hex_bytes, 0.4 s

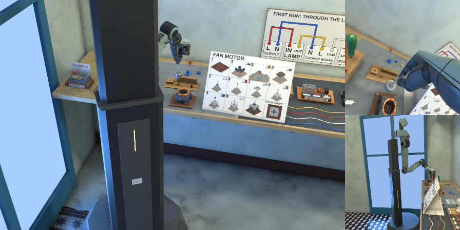R 43 968 1843, 3 100 7, 49 -8 87, 0, tips 20 47 148, 22 68 150, 8 54 76, -13 51 67. Base. Camera 1183, 1 58 81, 100 -1 0

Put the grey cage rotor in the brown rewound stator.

5BC6028A57FF7EA897FFF800800800800800800800800800800800800800800800
